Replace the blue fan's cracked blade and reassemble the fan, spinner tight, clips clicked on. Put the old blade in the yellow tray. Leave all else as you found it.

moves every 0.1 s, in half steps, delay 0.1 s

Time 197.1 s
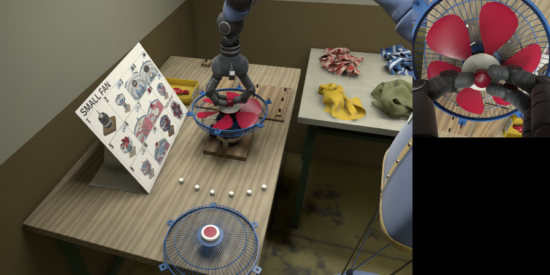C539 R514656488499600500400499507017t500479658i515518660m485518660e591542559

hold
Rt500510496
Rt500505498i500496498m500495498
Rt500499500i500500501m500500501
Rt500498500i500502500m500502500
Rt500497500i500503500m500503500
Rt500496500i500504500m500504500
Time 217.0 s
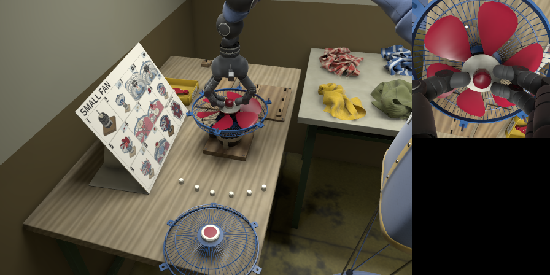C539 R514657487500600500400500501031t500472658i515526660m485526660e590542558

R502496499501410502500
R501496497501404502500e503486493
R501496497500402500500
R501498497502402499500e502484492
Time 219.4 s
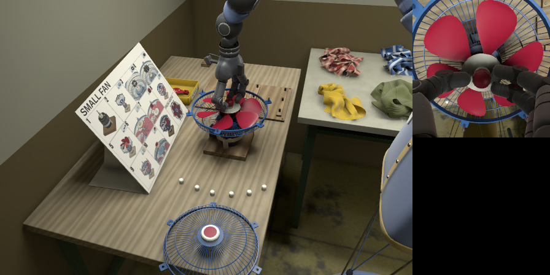C539 R514657487500600500541500591031t500472658i515526660m485526660e594518541

R503498498501402502500
R502498499500402500500e500484481
R502498499502406499500e496510505
R501496494500410500500e493542538
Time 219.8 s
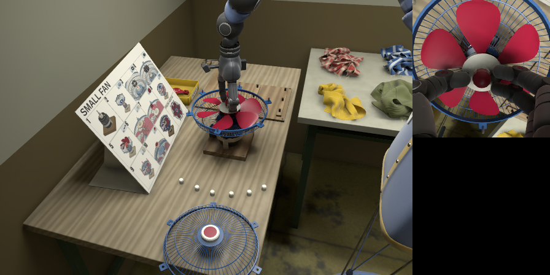C539 R514657487500600500470500596031t500472658i515526660m485526660e594515539

R502498499500438500500e496540538
R500498500500472500500
R501498494
hold
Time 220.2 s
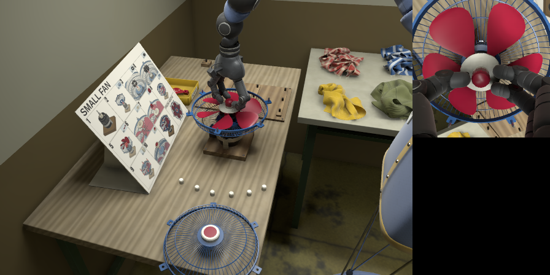C539 R514657488500600499438500578031t500472658i515526660m485526660e594520543

hold
hold
Rt500506501i500494500m500495500
Rt500510501i500490500
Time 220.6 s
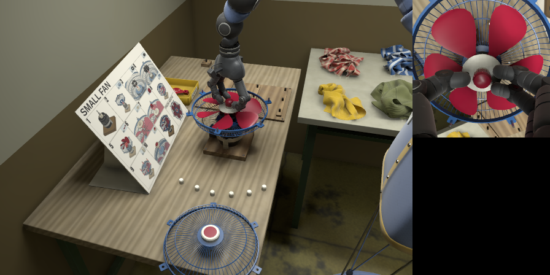C539 R514657487500600500438500578031t500472658i515526660m485526660e594520543

Rt500504500i500495500m500495500
Rt500497500i500495500m500495500
Rt500496499i500499500m500495500
Rt500503497i500496498m500497498
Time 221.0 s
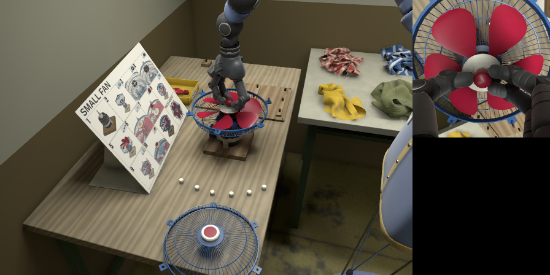C539 R514657487500600500438500578021t500476659i515519660m485520660e594520543

Rt500511494i500492495m500493495
Rt500516492i500488494m500490494
Rt500512495i500491496m500492496
Ri500489495m500491496
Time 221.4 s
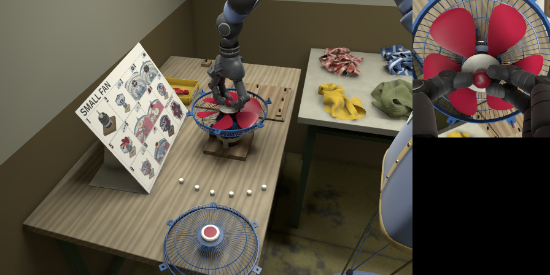C539 R514657487500600500438500579017t500478657i515518659m485518659e594520543

R501496497500510500500
R501496497500544500500
R501498497500574500500e492546536
R501498497500588500500t500512494i500488494m500489495e490556544
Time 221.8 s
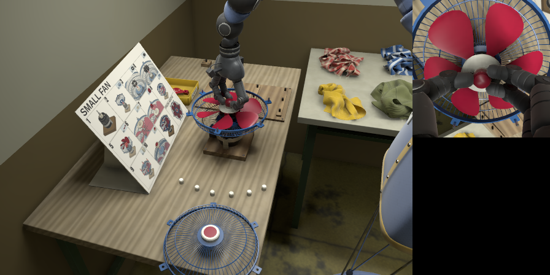C539 R514657487499600500456499590017t500478658i515517660m485518660e593523546

R501498497497590499500t500514493i500487493m500487494
R502498496499592498500t500516491i500485492m500486493
R502498496500596500500e496524517
R502498496500598500500
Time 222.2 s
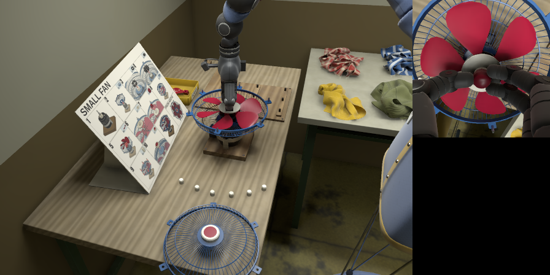C539 R514657487500600500522500598017t500478658i515517660m485518660e592530551

R502498496498598501500e499524517
R501498497498598501500
R502498496498598501500
R502498496498598501500e498524516
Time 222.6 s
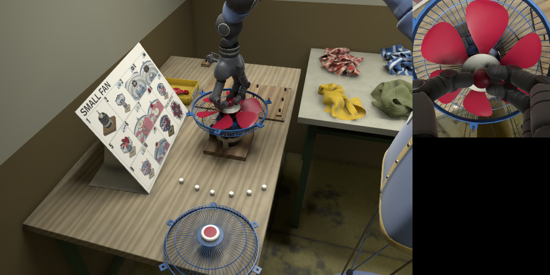C539 R514657488500600501581500559017t500478658i515517660m485518660e591535554

R502498496498596501500
R502498496498594501500e503508508
R501498497498592501500e502504503
R502498496500594500500
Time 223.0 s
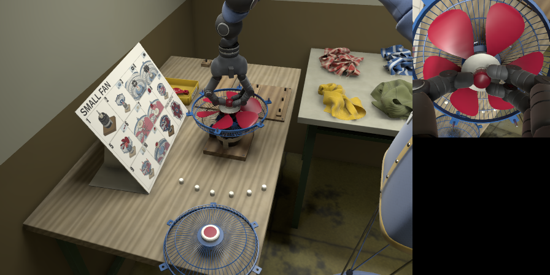C539 R514657488500600500600500492017t500478658i515517660m485518660e591536555

R502498496501596502500e500520514
R501498497499598503500
R501498497499598503500e499522513
R501498497501598502500
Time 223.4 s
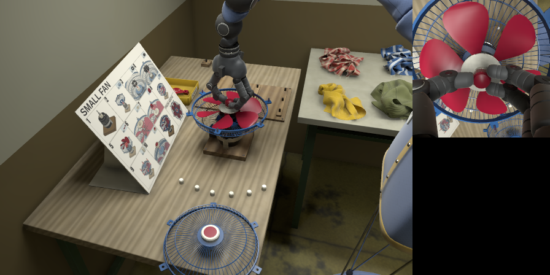C539 R514657488500600499570500429017t500478658i515517660m485518660e591540557

R500498496501598502500e497518509
R501498497500598500500
R501498497500598500500e497520509
R502498496503598501500
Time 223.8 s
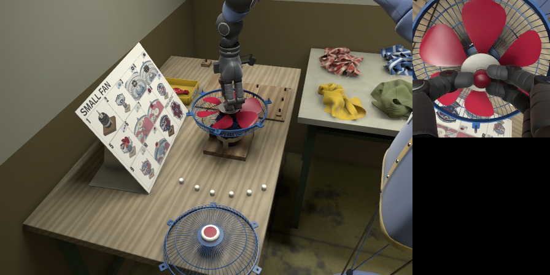C539 R514657488500600499505499400017t500478658i515517660m485518660e590543559

R502498496503598501500e495516508
R501498497500598500500
R502498496500598500500e497518507
R502498496502600499500
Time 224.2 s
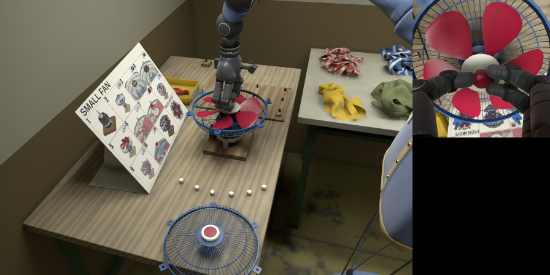C539 R514657488499600499438499421017t500478658i515517660m485518660e590547561

R502498496502600499500t500515492i500486492e492516503
R501498497502596499500m500487493e500492496
R501498497502592499500t500516492m500486493e504462481
R501498497502574499500i500486492e501470483
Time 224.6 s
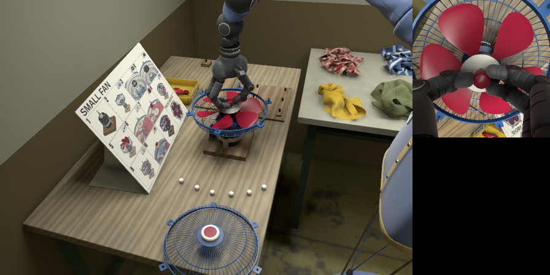C539 R514658487499600500402499481017t500478658i515516660m485519660e590544560

R500498500502540499500m500484492
R501498502
Rt500515492i500490494
hold
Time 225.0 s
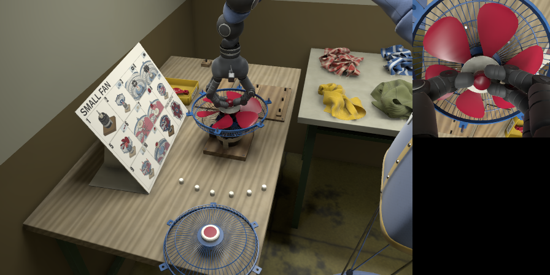C539 R514658487499600500400499506016t500479658i515514659m485520661e590543559

Rt500508496i500495497m500491496
Rt500501500i500499500m500499500
Rt500499500i500501500m500501500
Rt500497500i500503500m500503500
Rt500496500i500504500m500504500
Rt500494501i500510500m500506500
Rt500495500i500512500m500504499
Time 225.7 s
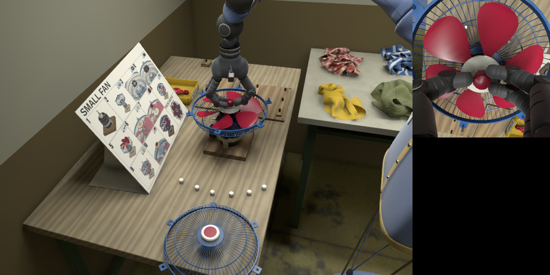C539 R514658487500600500400500507023t500475658i515516659m485524661e590543559

Rt500498500i500511500m500502499
Ri500504500
Rt500501500
R501496497500488500500i500498500
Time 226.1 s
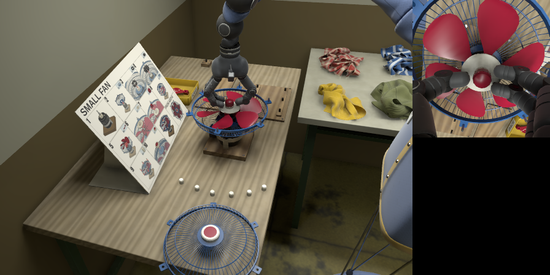C539 R514658488500600500400500507033t500472658i515528660m485526660e590543559

R501498497500464500500
R501498497500440500500e503492498
R501498497500424500500
R501496497500422500500e505488497
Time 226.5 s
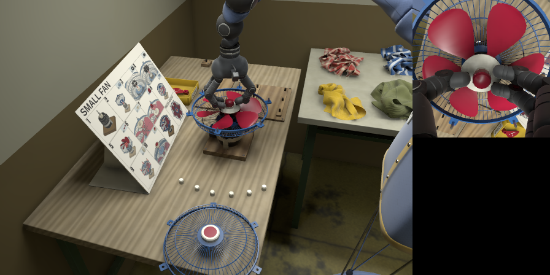C539 R514658488500600500403500476031t500472658i515526660m485526660e590541558

R502496499500428500500
R501496497500446500500
R501498497500472500500
R501498497
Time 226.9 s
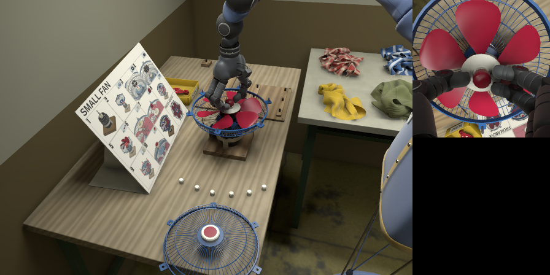C539 R514657488500600500424500435031t500472658i515526660m485526660e591539557

hold
hold
Rt500507500i500493500m500493500
Rt500501500i500499500m500499500
Rt500506497i500495498m500495498
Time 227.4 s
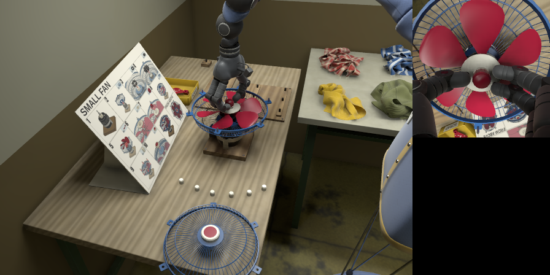C539 R514658488500600500425500434026t500475658i515523660m485524660e591539557

Rt500498500i500496500m500495500
Ri500496501m500496501
Ri500497501m500496501
Rt500501500i500500501m500499500
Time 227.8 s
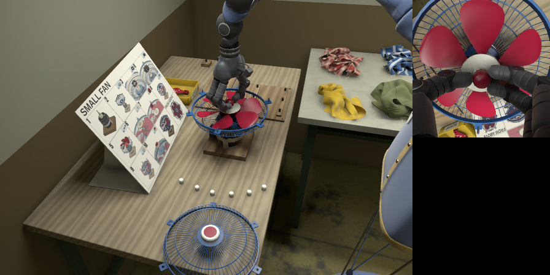C539 R514658488500600500425500434022t500474658i515519660m485519660e591539557

Rt500508497i500495498m500495497
Rt500515493i500490495m500490494
Rt500516492i500488494m500488494
Rt500512494i500490495m500489495
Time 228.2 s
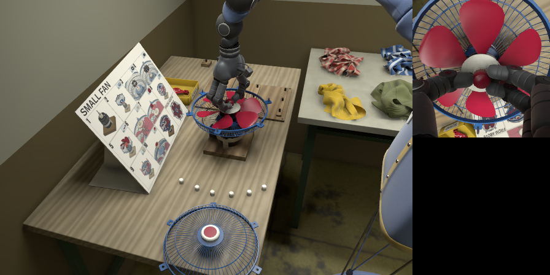C539 R514658488500600500425500434017t500478657i515518659m485518659e591539557

Rt500514493i500488494m500487494
Rt500511495i500490495m500489495
hold
R501498497502512499500
R501498497502538499500e498504501
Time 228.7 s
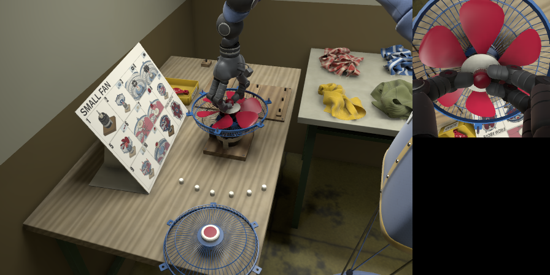C539 R514658488500600499424499435017t500478658i515518660m485518660e591540557

R501498497500560500500t500512494i500490495m500488495
R501498497500576500500t500514493i500489495m500486494
R500498500502580499500t500516492i500490494m500484492e494514506
R500496500502574499500t500516491m500482490
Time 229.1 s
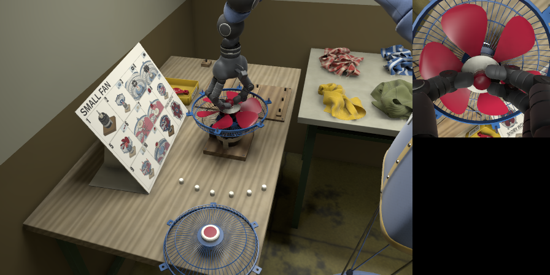C539 R514658487499600500403499474016t500479658i515514659m485520661e590542558

R499496503502556499500t500517491i500491495m500480490
R500496504499530498500t500516492i500493496
Rt500515492i500496497m500480490
Rt500514493i500497498m500483492
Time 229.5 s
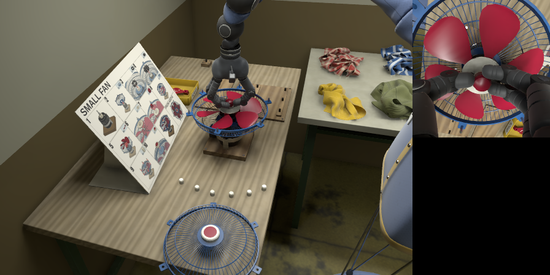C539 R514658486499600500400499506013t500479658i515510658m485521661e590543559

Rt500512494i500499499m500484493
Rt500507497m500491496
Rt500501500i500500499m500499500
Rt500499500i500501500m500501500
Rt500497500i500503500m500502500
Rt500496500i500504500m500503500
Rt500493499i500513500m500507499
Rt500493500i500519501m500507499
